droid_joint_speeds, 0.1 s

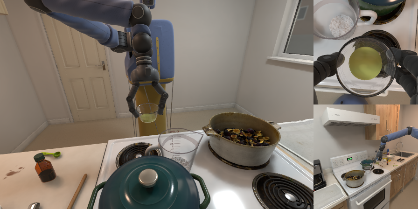R joints 114 29 -111 111 -71 -6 -102, 809 -86 207, 38 0 -92, 4 -100 2, 72, tips 0 -49 176, 15 45 178, -15 46 178. Torso joints 762. Camera 1323 -110 464, -91 11 -41, 13 99 -4

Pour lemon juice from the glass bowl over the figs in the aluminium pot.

[-0.02, -0.35, 0.11, -0.14, -0.01, 0.02, -0.05, 0.62, 0.000, 0.000, 0.000, 0.000, 0.000, 0.000, 0.000, 0.000, 0.000, 0.000]
